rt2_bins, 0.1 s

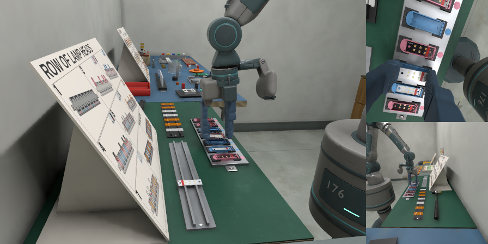R 410 -189 37, -11 3 -99, -95 28 11, 46. Base. Camera 783 357 310, -39 -85 -35, -91 40 2

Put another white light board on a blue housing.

0 127 128 128 128 128 128 131 128 128 128
